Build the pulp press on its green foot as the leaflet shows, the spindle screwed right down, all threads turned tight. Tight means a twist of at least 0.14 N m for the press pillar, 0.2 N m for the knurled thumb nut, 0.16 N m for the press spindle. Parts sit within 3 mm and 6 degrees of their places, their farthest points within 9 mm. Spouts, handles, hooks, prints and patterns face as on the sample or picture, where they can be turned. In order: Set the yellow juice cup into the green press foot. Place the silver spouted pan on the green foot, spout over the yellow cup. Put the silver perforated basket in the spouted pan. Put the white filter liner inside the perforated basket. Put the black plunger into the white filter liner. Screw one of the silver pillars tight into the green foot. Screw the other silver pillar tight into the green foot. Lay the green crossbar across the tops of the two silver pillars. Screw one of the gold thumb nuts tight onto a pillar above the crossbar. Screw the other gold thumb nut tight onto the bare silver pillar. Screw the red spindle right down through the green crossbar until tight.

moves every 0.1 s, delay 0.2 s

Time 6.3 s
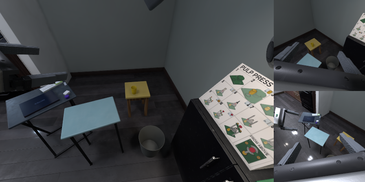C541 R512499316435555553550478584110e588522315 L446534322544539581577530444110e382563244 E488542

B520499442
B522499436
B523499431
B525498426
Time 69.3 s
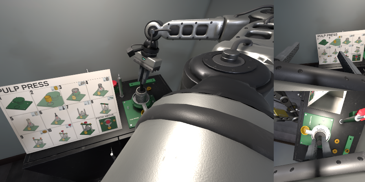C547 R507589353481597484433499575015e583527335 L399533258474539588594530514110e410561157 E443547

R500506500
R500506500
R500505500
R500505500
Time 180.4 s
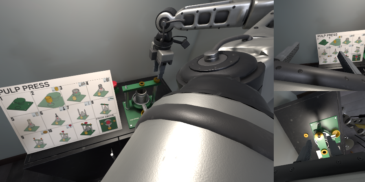C547 R525582358500600499524499403044e588514326 L399534258474539588594530514110e411562157 E443547

R500498500500443500500e501503500
R500498500500443500500
R500498500500443500500
R500498500500443500500e502503499
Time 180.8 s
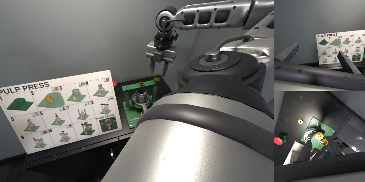C547 R525581358500600500592500462044e589515326 L399534258474539588594530514110e411562157 E443547

R499497501500447500510
R493493508500462500500
R487488516500478500500
R479489525500484500500
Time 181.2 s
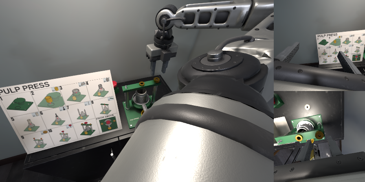C547 R525580358500600500591500541052e589516326 L399534258474539588594530514110e411562157 E443547

R474494530500483500500
R473507530500481500500
R476520527500481500500
R483532520500481500500
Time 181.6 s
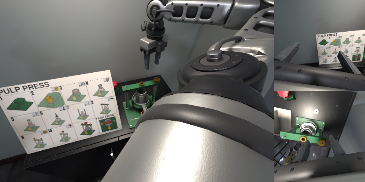C547 R517576368500600500574500567054e581520336 L399534258474539588594530514110e410562157 E443547

R489540513500481500500
R493544508501481501500
R495545506501481501500
R497545504500481500500
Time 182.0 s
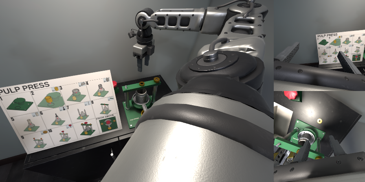C547 R509588377501600499552501585054e572525344 L399534258474539588594530514110e411562157 E443547

R497545504500481500500
R497543504500482500500
R497540503500483501500
R498534502501485501500
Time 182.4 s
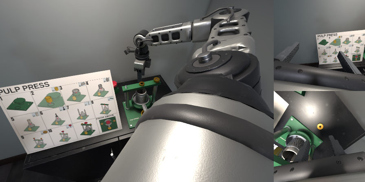C547 R507608379501600499526501596054e567530347 L399534258474539588594530514110e411562157 E443547

R498529502501488500500
R498523502500490500500
R499517502500493500500
R500509501500496500500
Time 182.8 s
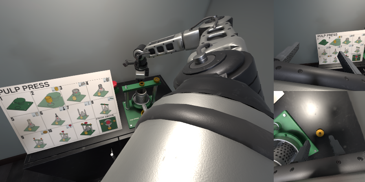C547 R506623380500600500504500600054e562535350 L399534258474539588594530514110e410562157 E443547

hold
hold
hold
R500507501501501501500
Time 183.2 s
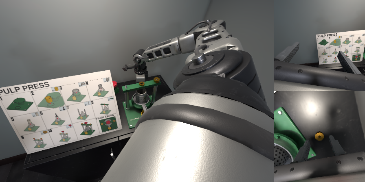C547 R506628380501600499497501600054e561537350 L399534258474539588594530514110e411562157 E443547

R499515501
R499519500
R500517500
R500513500
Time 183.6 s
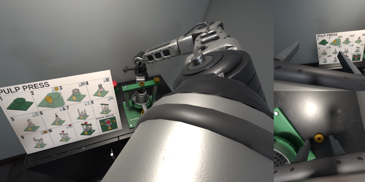C547 R506632381500600500498500600054e560538351 L399534258474539588594530514110e411562157 E443547

R500510500
hold
hold
hold
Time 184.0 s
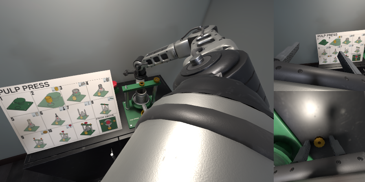C547 R506637381500600500498500600054e558541351 L399534258474539588594530514110e411562157 E443547

R500500500
R500500500500500500468
hold
hold
hold
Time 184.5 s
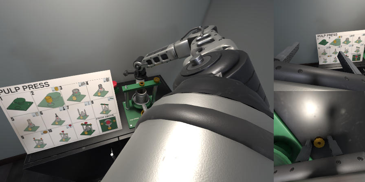C547 R506637381500600500498500600046e558541351 L399534258474539588594530514110e411562157 E443547

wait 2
R500490500500500500504
R500478499500499500500
R499465495500493500500
R498458489500487500500
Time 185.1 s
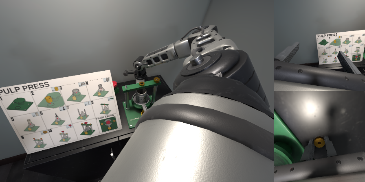C547 R506636380500600500498500600029e558541351 L399534258474539588594530514110e411562157 E443547

R497453486500483500500
R497451484500482500500
R497450483500481499500
R497451483499481499500
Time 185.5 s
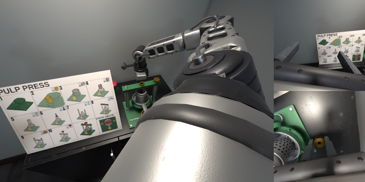C547 R505622378500600501485499599029e564533349 L399534258474539588594530514110e411562157 E443547

R497452483499482500500
R496453482499482500500e509494495
R492457478500482500500e504500498
R487464473500482500500
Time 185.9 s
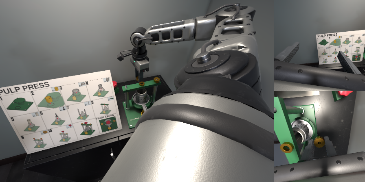C547 R504598369500600500455500589029e570527346 L399534258474539588594530514110e411562157 E443547

R482476468499483499500
R477487467499485499500
R475495470500491500500
R478500476
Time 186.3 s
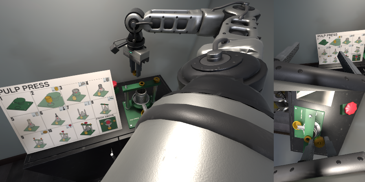C547 R500583360500600501435499576029e570527346 L399534258474539588594530514110e410562157 E443547

R485507484
R491513492
R496514497
R499511499
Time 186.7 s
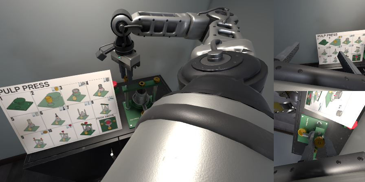C547 R490581348500600500427500569029e562531350 L399534258474539588594530514110e411562157 E443547

R500506500
hold
hold
hold
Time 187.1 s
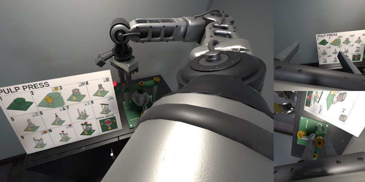C547 R489587347500600500427500569029e561532351 L399534258474539588594530514110e410562157 E443547

hold
R500501500
R500502501499500500500
R500504500
R500505500
R500505500
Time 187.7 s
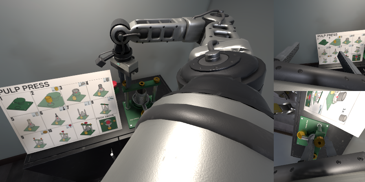C547 R489587347500600499427500569029e561532351 L399534258474539588594530514110e410562157 E443547

R500504500
R500504500
R500504500
R500504500
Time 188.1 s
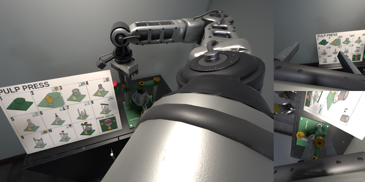C547 R489589347500600499427501569029e561532351 L399534258474539588594530514110e410562157 E443547

R500504500
R500502500
hold
hold
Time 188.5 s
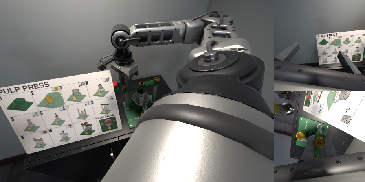C547 R489591347500600499427500569029e561533351 L399534258474539588594530514110e410562157 E443547

R500501500500522500500
R500501500500544500500
R500500500500554500500
R500500500500555500500
R500500500500554500500
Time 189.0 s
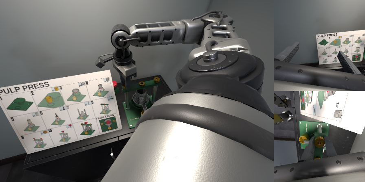C547 R489591347500600500443500582029e561533351 L399534258474539588594530514110e410562157 E443547

R500500500500554500500
R500500500500555500500
R500500500500555500500
R500500499500554500500
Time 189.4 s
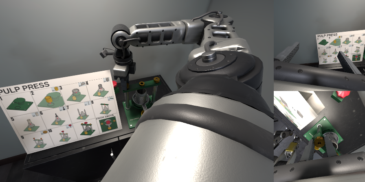C547 R489591347500600500529500596029e561533351 L399534258474539588594530514110e410562157 E443547

R500500499499554500500
R500500499499555500500
R500500499499555500500
R500500499499554500500
